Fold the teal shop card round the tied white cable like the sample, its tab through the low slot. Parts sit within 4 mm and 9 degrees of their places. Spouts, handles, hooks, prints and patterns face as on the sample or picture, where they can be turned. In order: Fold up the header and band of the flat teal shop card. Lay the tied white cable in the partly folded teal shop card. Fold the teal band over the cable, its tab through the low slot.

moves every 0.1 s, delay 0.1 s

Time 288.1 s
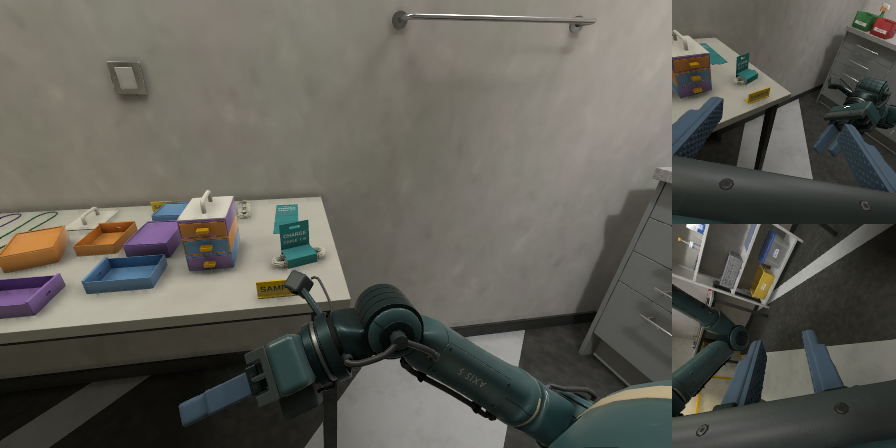C526 R461582297410535475510574567036e573604306 L427543299562524575577500436110e389595222 E471526

R490508495498500500500
hold
R499500500
hold
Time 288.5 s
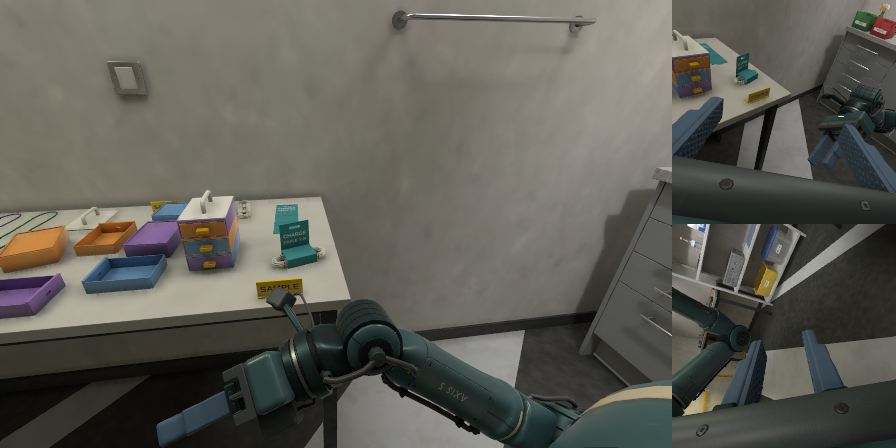C526 R458584296410535474510575565036e571605305 L427543299562524575577500436110e389595222 E471526

hold
R500498500 L500498500
R500494500e499495499 L500494500e500494500
R500488500e499489498 L500488500e500488499
R500483500e500482499 L500483500e501482499
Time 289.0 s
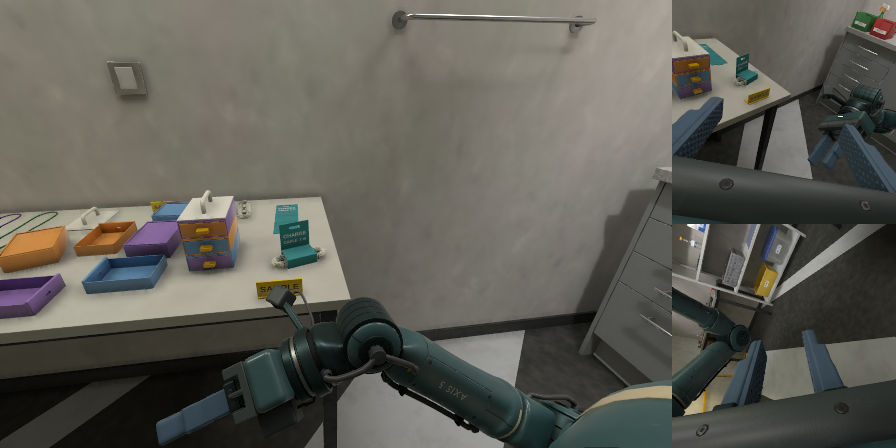C526 R458584296410535474510575565036e570605305 L427543299562524575577500436110e389594222 E471526

R500478500e499479501 L500478500e499478501
R500473500e497477504 L500473500e498474503
R500474500e498478503 L500474500e498475502
R500478500e499479501 L500478500e500478501
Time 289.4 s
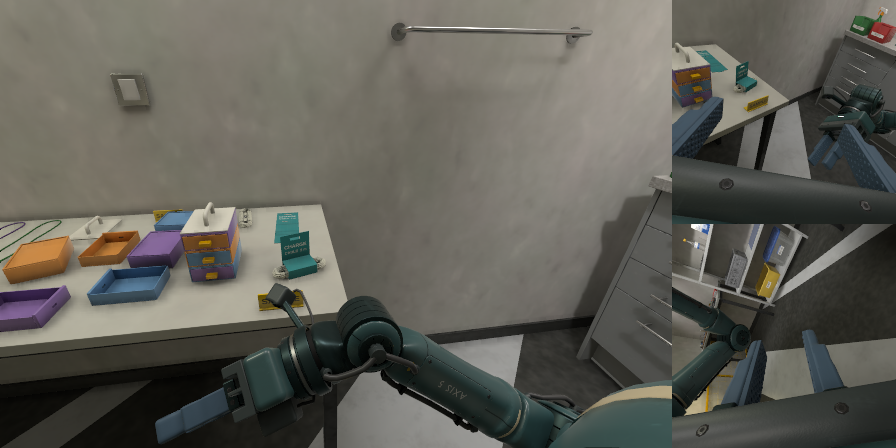C526 R458582296410535474510575565036e570604306 L427541299562524575577500436110e388592223 E471526

R500480500e500479500 L500480500e500480500
R500480500e500479499 L500480500e501480499
R501480500e500479499 L500479500e501479499
R500478500e500478500 L500478500e500478500
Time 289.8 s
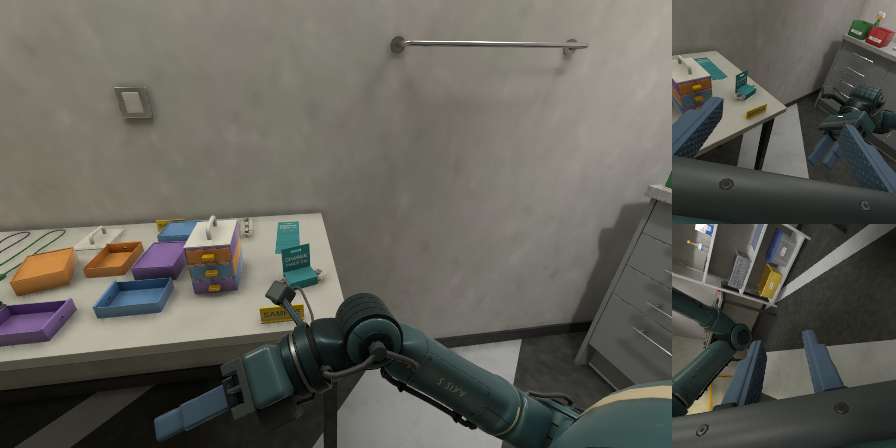C526 R458582296410535474510575565036e570604306 L427541299562524575577500436110e388592223 E471526

R500479500e500478500 L500479500e500479500
R500479500e500479500 L500480500e500479500
R500479500e500479500 L500479500e500479500
R500479500e499479500 L500478500e500479500
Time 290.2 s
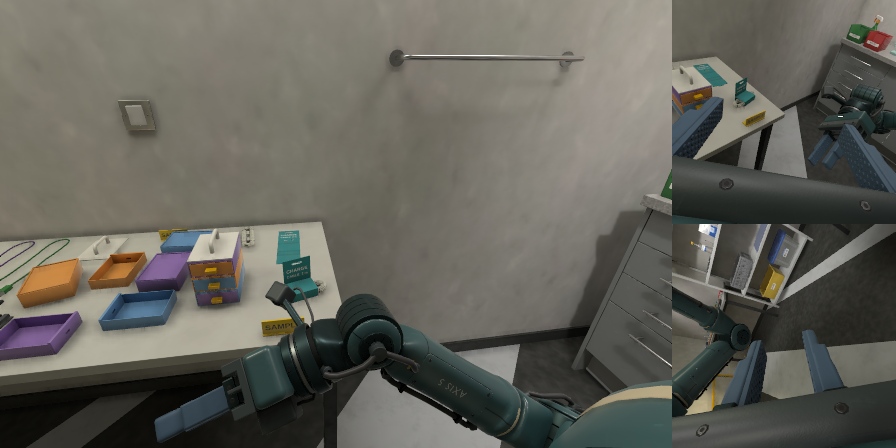C526 R458582296410535474510575565036e570604306 L427541299562524575577500436110e388592223 E471526

R500480500e500479500 L500480500e500480500
R500481500e500480499 L500481500e501481499
R500480500e500479500 L500480500e501480499
R500479500e500479500 L500479500e500479500
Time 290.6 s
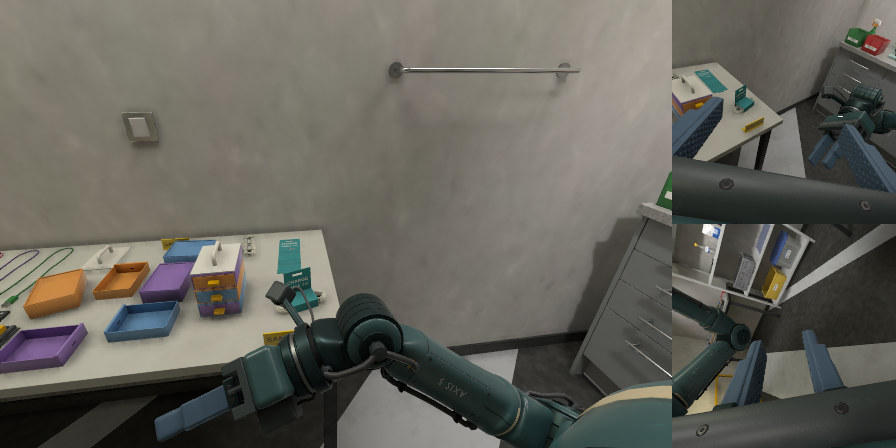C526 R458582296410535474510575565036e570604306 L427541299562524575577500436110e388592223 E471526

R500480500e500479500 L500479500e500479500
R500483500e501480498 L500483500e502482498
R500489500e502483496 L500489500e503487496
R500495500 L500495500
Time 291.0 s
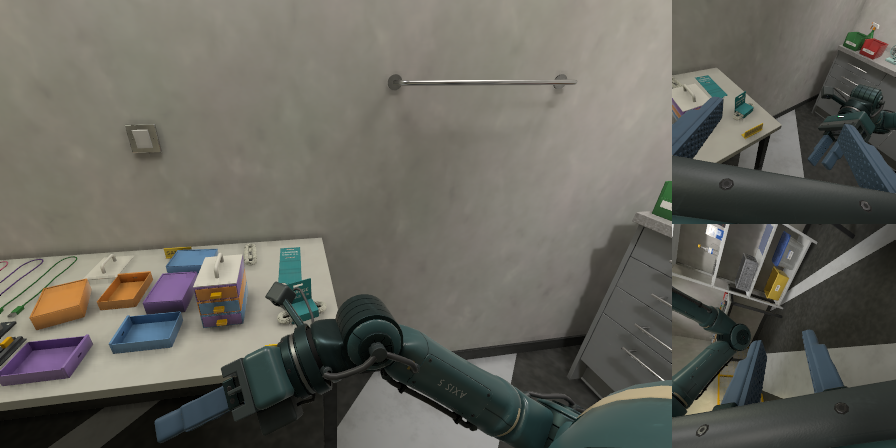C526 R458583296410535474510575565036e570605305 L427542299562524575577500436110e389594222 E471526

hold
hold
hold
hold
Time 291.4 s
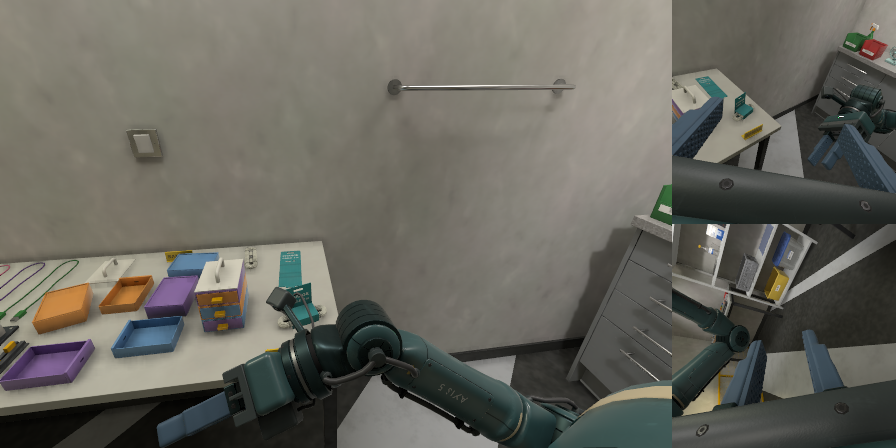C526 R458584296410535475510575565036e571606305 L427543299562524575577500436110e389595222 E471526

E501500
R500499500 E514504
E541510
E575519
E608528
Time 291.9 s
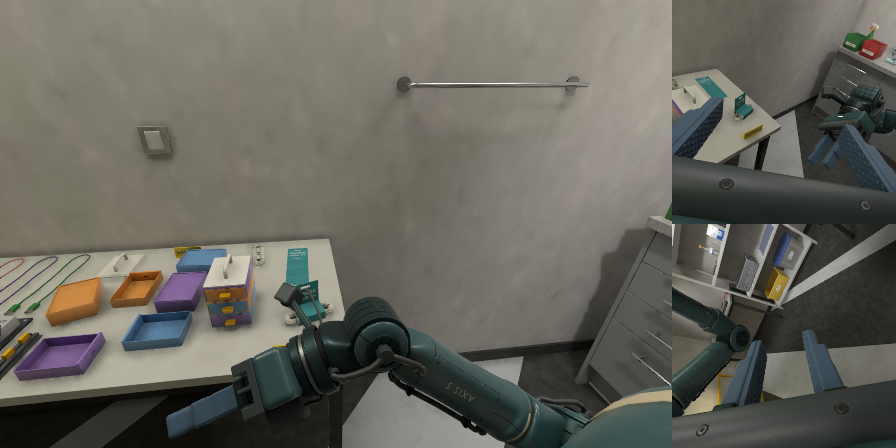C527 R464584299408535482516575564036e577605299 L433543305568524569571500430110e389594231 E476527

E633534
E645537
E643537
E627533
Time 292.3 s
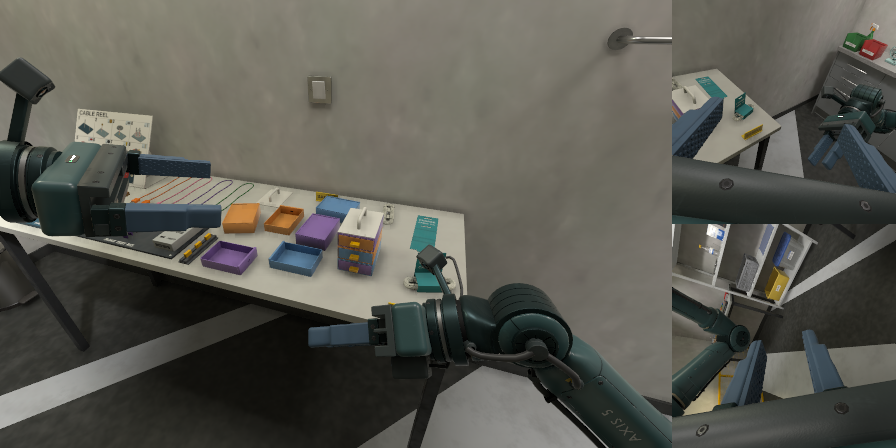C535 R507580308412535532546575547036e603602250 L483539329594524525526500403110e407591288 E507535

E599526
E562516
hold
hold
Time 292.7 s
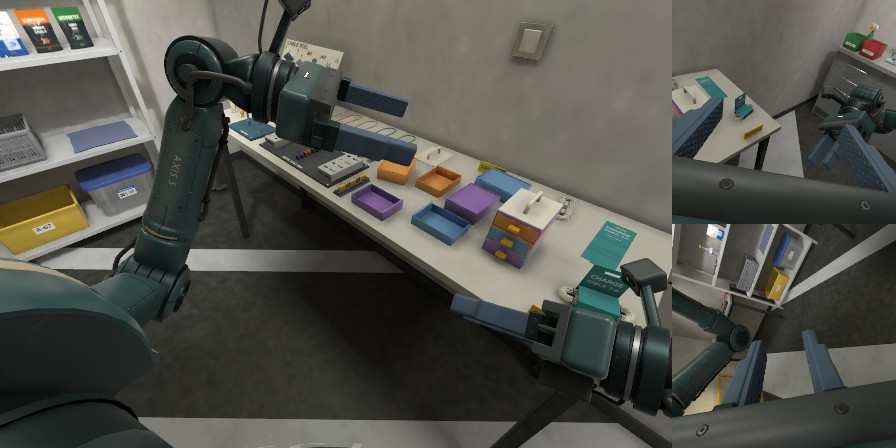C541 R538578300431535564561575525036e604600208 L524537328596524486485500401110e439589321 E530541

hold
hold
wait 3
B501499500
B502496500
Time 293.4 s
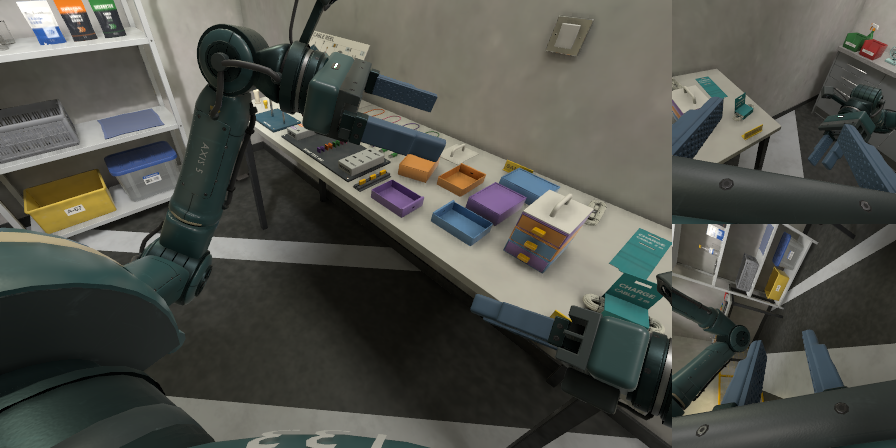C541 R540578299433535566562575524036e604600206 L527537328596524483483500401110e441589322 E531541

B503493499
B504490499
B505487499
B507485499
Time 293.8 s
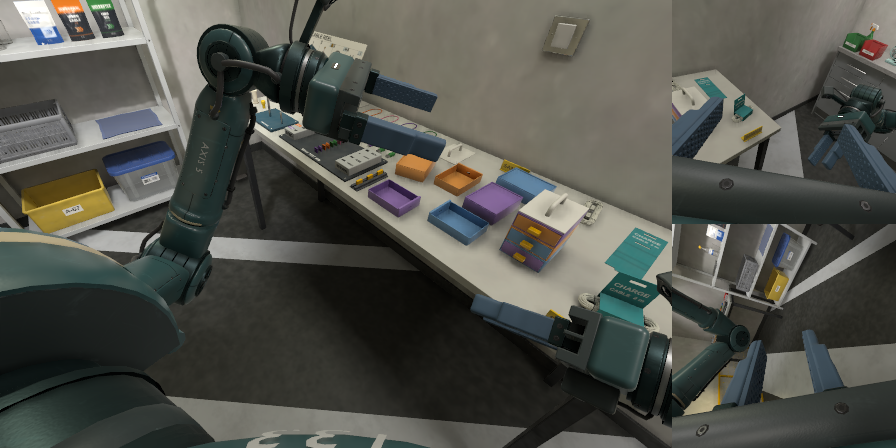C541 R540578299433535566562575524036e604599206 L527537328596524483483500401110e442589322 E531541

B508482499
B510479498
B510476498
B511474498
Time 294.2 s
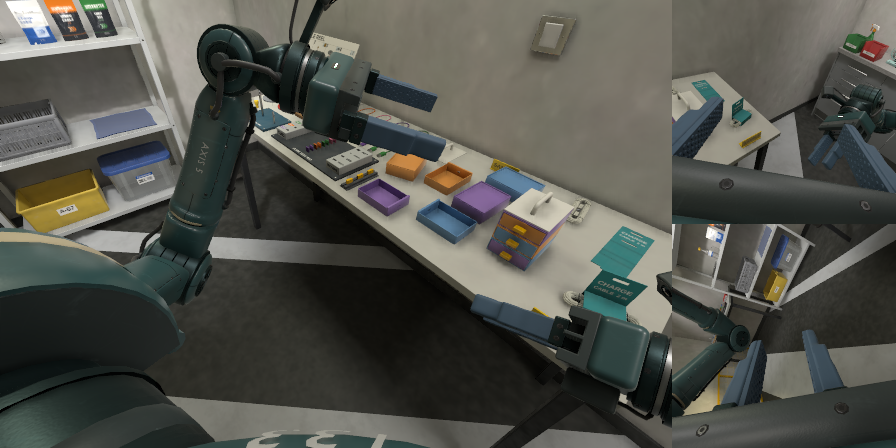C541 R540578299433535566562575524036e605599206 L527537328596524483483500401110e443589322 E531541

B512472498
B514470498
B515468498
B515466497
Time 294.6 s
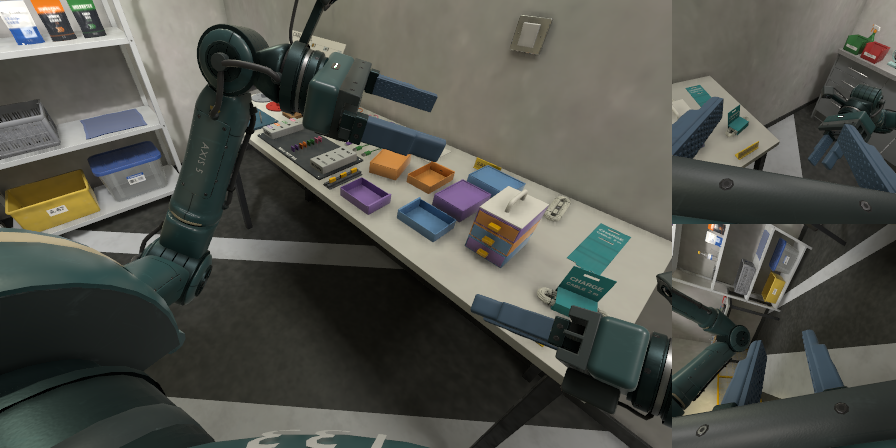C541 R540578299433535566562575524036e605599206 L527537328596524483483500401110e443589322 E531541

B516464497
B516462497
B517461497
B517460497
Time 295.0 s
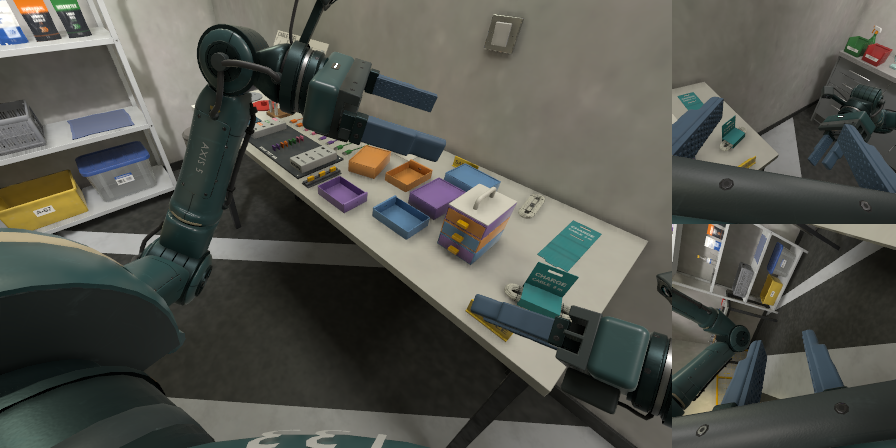C541 R540578299433535566562575523036e605599205 L527537328596524483483500401110e443589322 E531541

B518459497
B519459497
B519459497
B518459497
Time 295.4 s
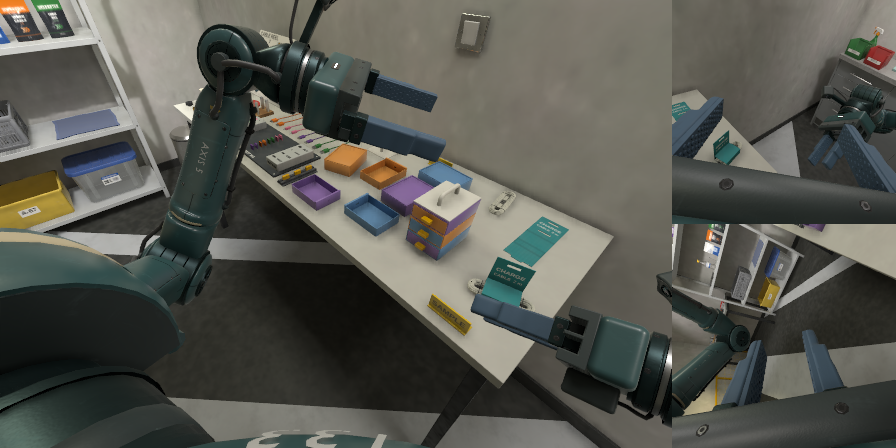C541 R540578299433534566562575524036e606599206 L527537328596524484483500401110e443589322 E531541

B518458497
B518458497
B519458497
B518459497
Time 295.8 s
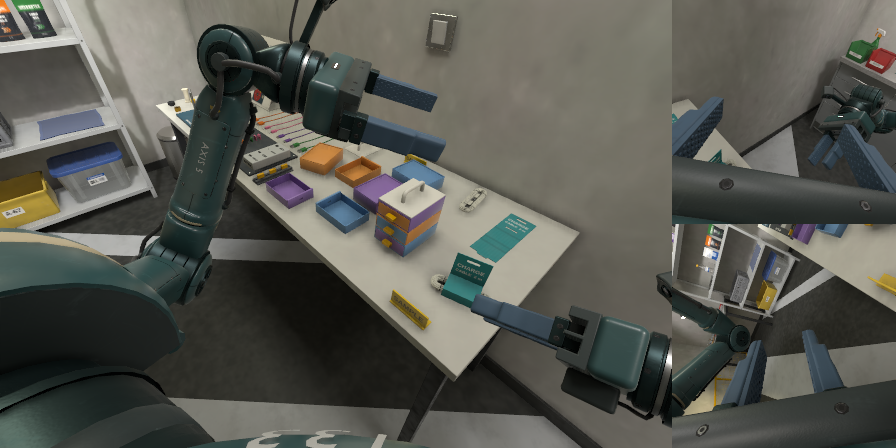C541 R540578299433535566562575524036e606599206 L527537328596524483483500401110e443589322 E531541

B518460497
B517462497
B516463497
B515464497
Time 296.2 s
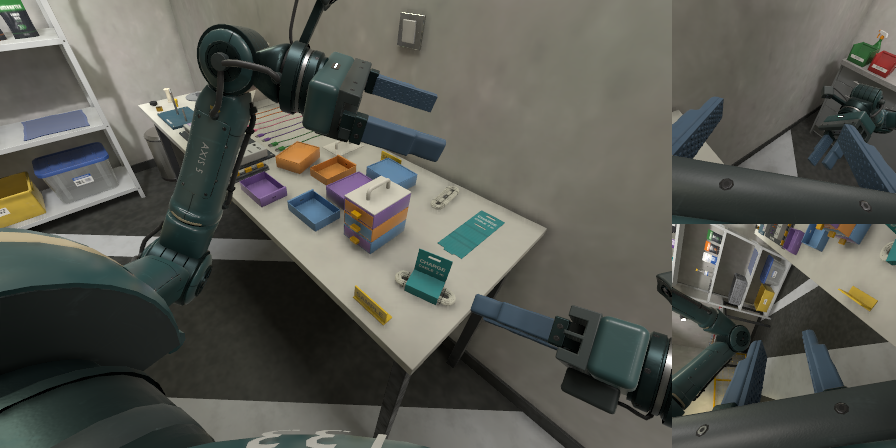C541 R540578299433535566562575524036e605599206 L527537328596524483483500401110e443589322 E531541

B515466497
B515468497
B514470498
B512472498
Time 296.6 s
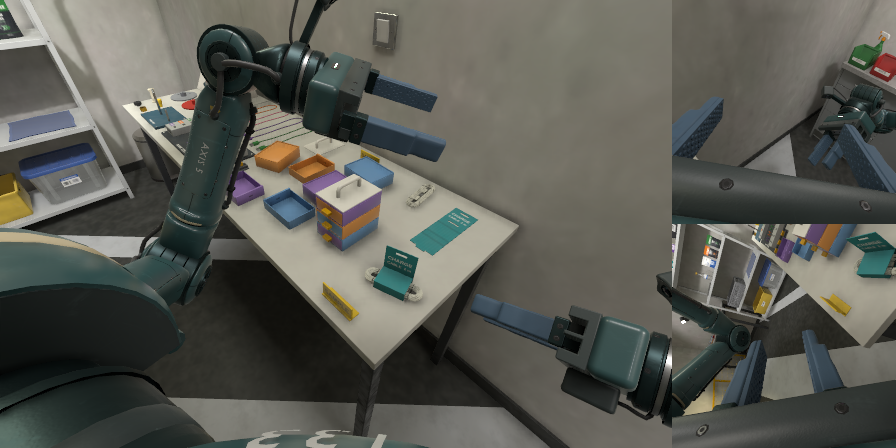C541 R540578299433535566562575523036e603599206 L527537328596524483483500401110e441589322 E531541

B511474498
B510477498
B509480499
B508482499
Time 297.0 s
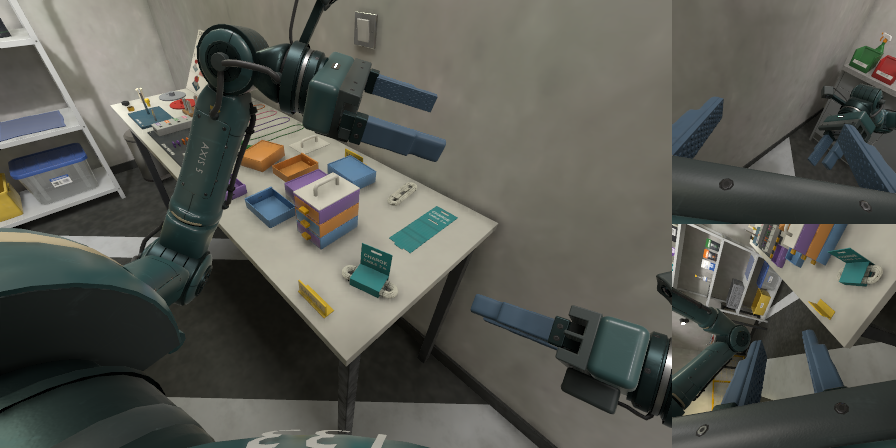C541 R540578299433534566562575524036e604599206 L527537328596524484483500401110e442589322 E531541

B507484499
B506487499
B504491499
B503494499
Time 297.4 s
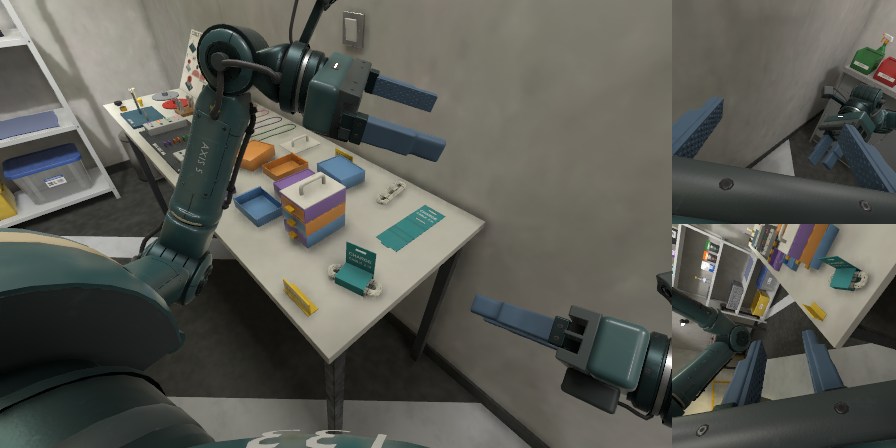C541 R540578299433534566562575524036e604599206 L527537328596524484483500401110e441589322 E531541

hold
B503498500
B509495500
B518489500
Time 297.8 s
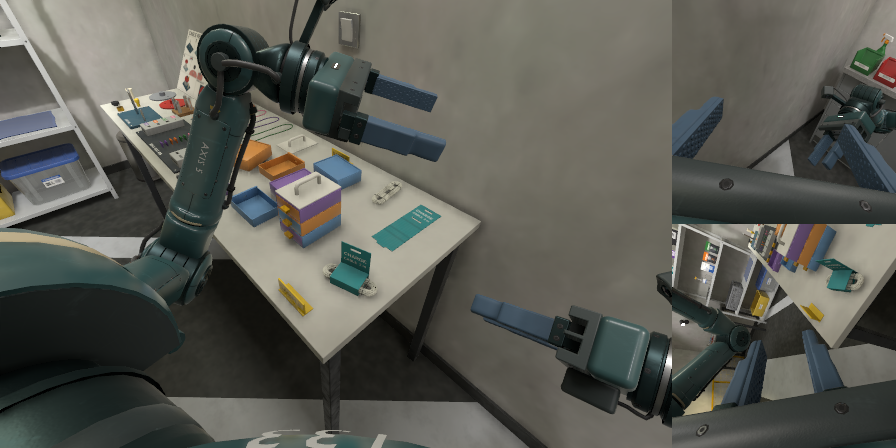C541 R540578299433535566562575524036e604599206 L527537328596524484483500401110e442589323 E531541

B529483500
B538478500
B546474500
B552470500
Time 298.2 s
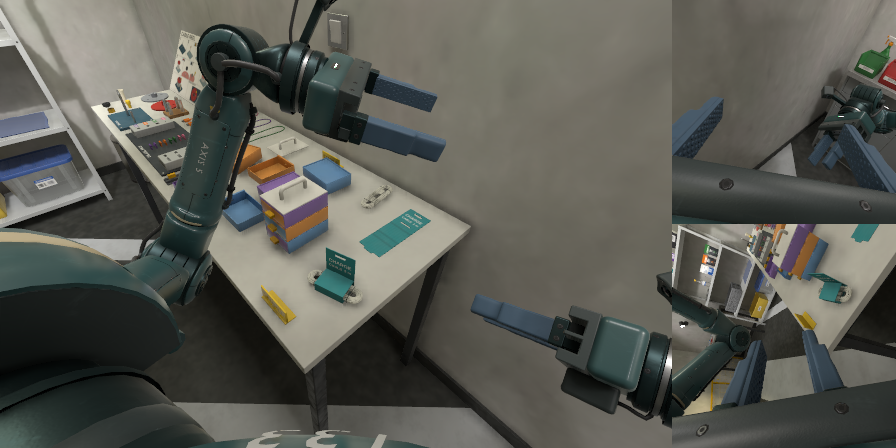C541 R540578299433535566562575523036e606600207 L527537328596524484483500401110e444589324 E531541

B557467500
B559466500
B560466500
B560466501
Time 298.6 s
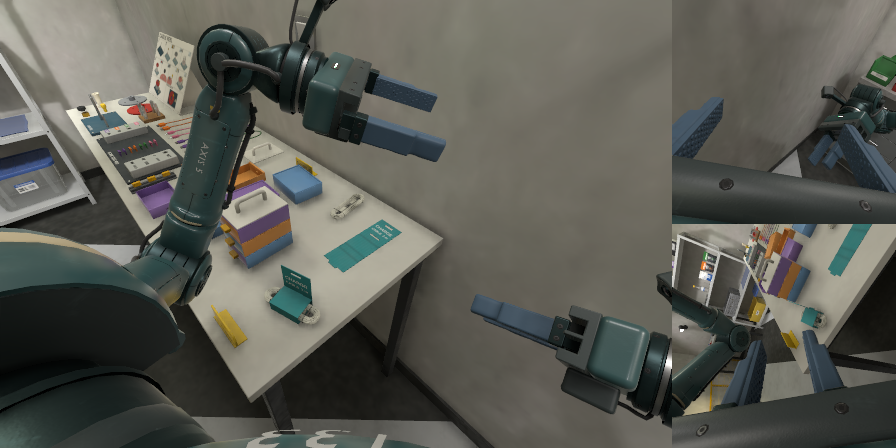C541 R540578299433535566562575523036e606599208 L527537328596524484483500401110e444589324 E531541

B557467501
B553469500
B547473500
B540478500
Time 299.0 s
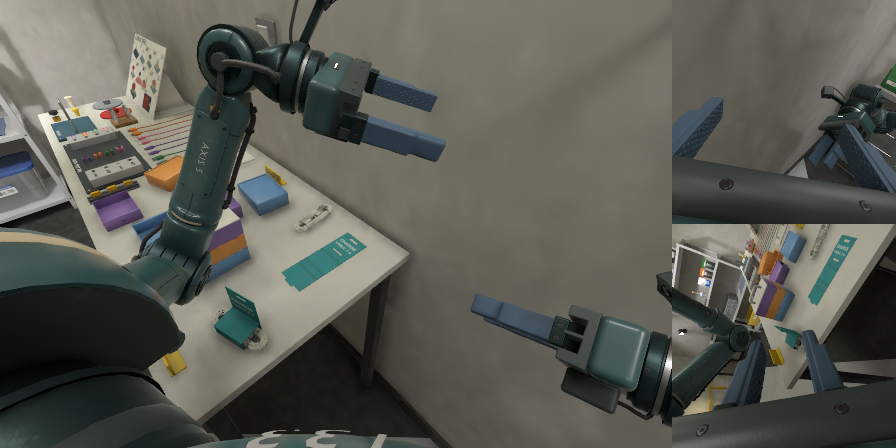C541 R540578299433534566562575524036e603599206 L527537328596524483483500401110e441588322 E531541

B531482500
B522487500
B512493500
hold
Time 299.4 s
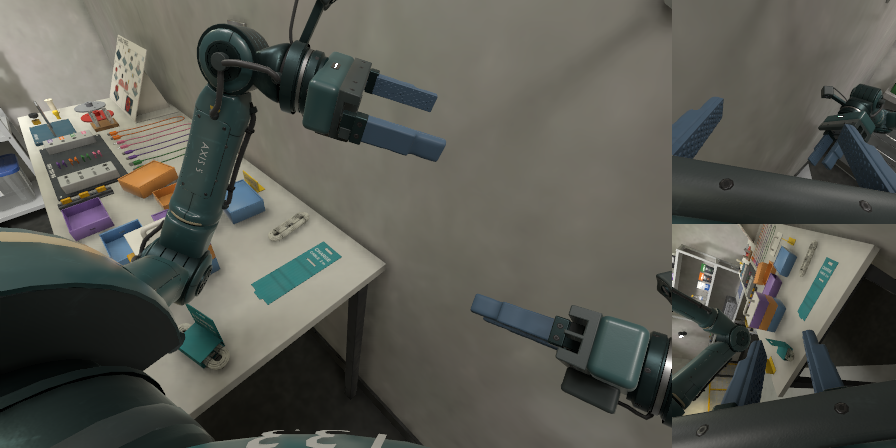C541 R540578299433534566562575524036e603599206 L527537328596525483483500401110e441588322 E531541

hold
hold
hold
hold
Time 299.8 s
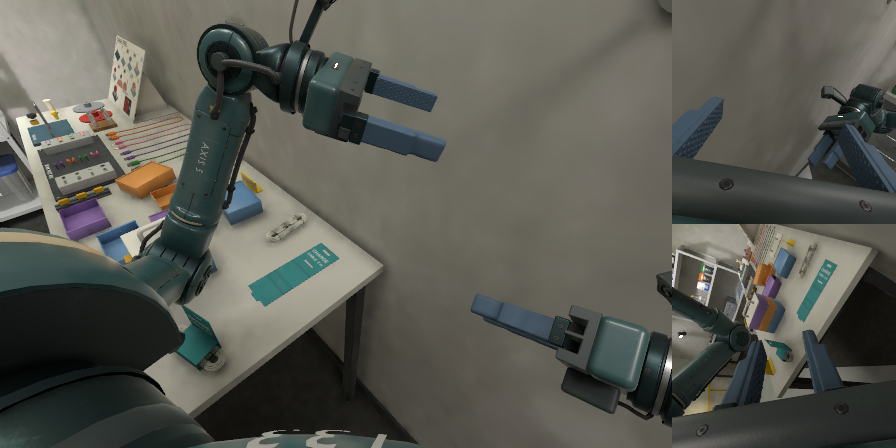C541 R540578299433535566562575524036e604599206 L527537328596524483483500401110e441589322 E531541

hold
hold
L494511504500497502474
L487524509499494504500
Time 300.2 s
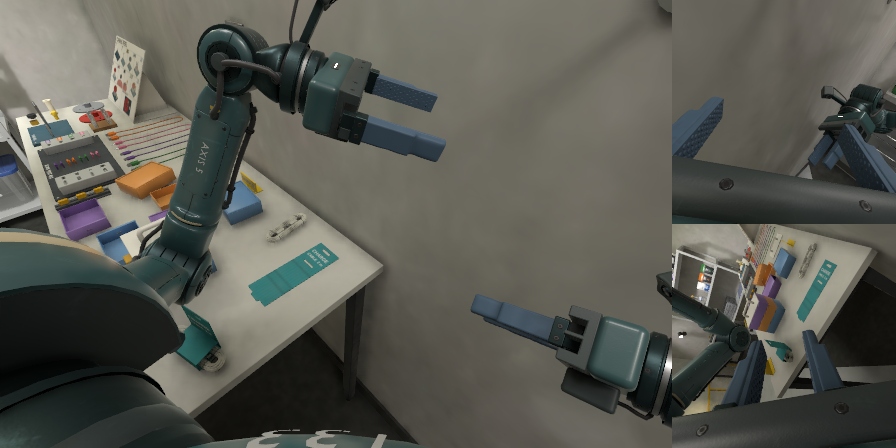C541 R540578299433535566562575524036e603599206 L526538328596525485484500401104e440589322 E531541

L480536515498491505500
L477542517498489506500
L475546518498487508500e471518469
L475547519498487508500
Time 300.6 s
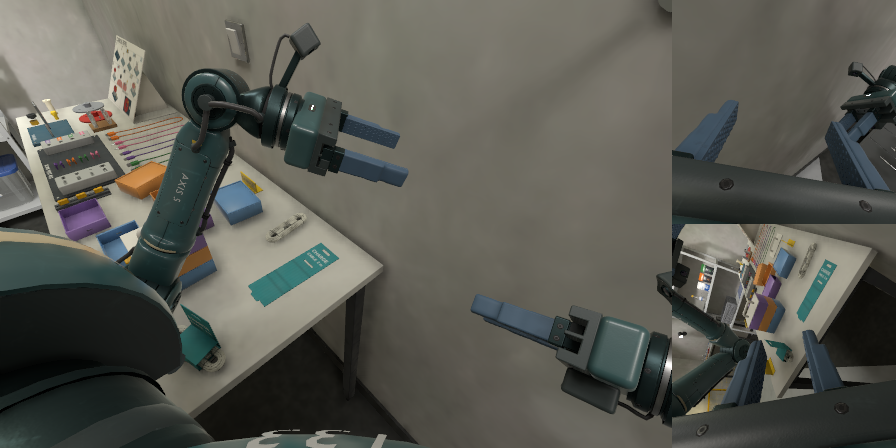C541 R540578299433535566562575524036e603599206 L515557336594535501502496400084e428596311 E531541

L475547519498488508500
L474547519498488508500
L474546518498487508500
L474547518498487507500
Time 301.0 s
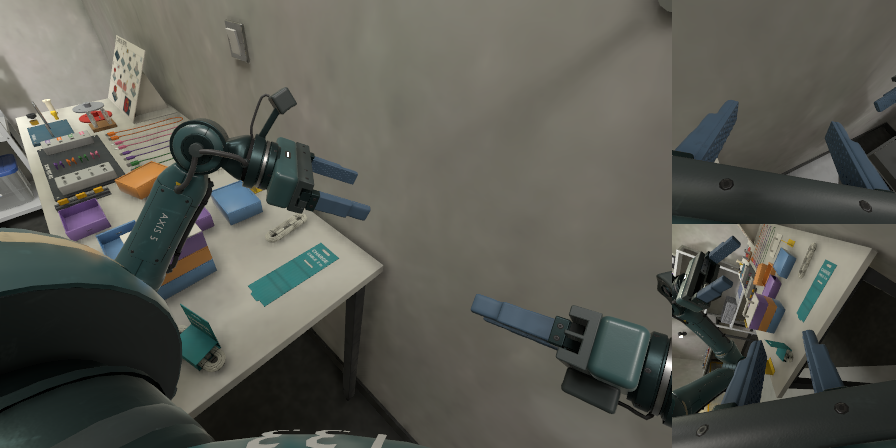C541 R540578299433535566562575524036e603599206 L506574342589543514518494402084e418601297 E531541

L474547518498488507500
L474547518498488508500e491508470
L474546518498487508500e494507473
L474547518498487508500e495506474
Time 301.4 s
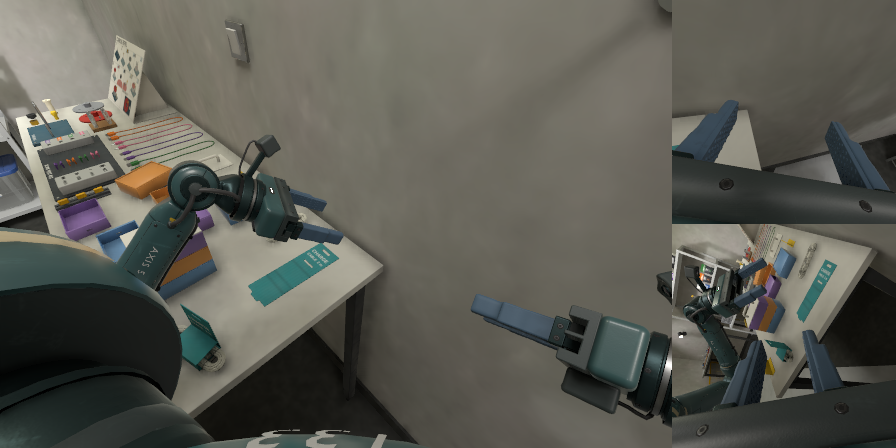C541 R540578299433535566562575524036e603599206 L493596350579554529538495408084e414604284 E531541

L473547518498487508500e496504477
L473546518498487507500e498504479
L472546518498488507500e499503482
L473546518498488508500e501503485
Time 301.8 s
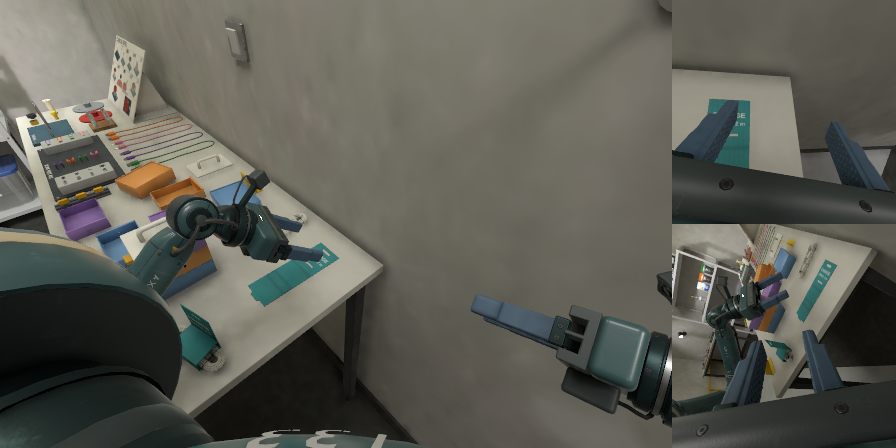C541 R540578299433535566562575524036e603599206 L483613357568562539552496415084e413606275 E531541

L475541516498488507500e503503489
L479536513498490506500e503504491
L484527510499492505500
L489519507499495503500
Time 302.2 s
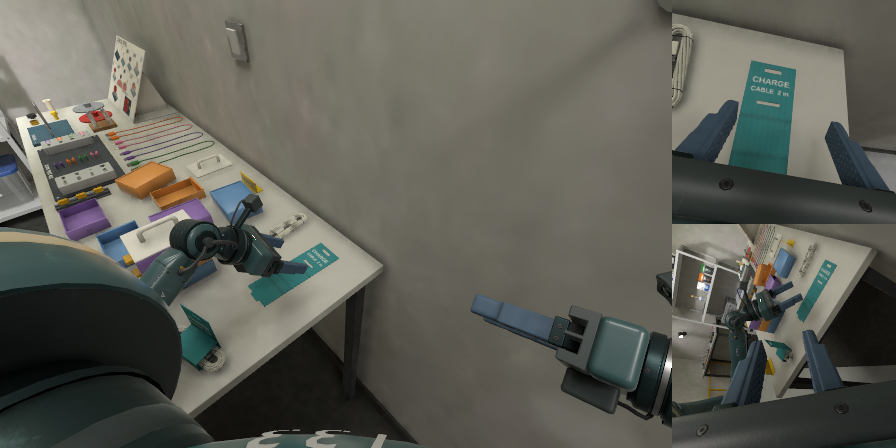C541 R540578299433535566562575523036e603599206 L474628362556568546564499423084e414607271 E531541

L494510503
L497503501500499501500
hold
hold
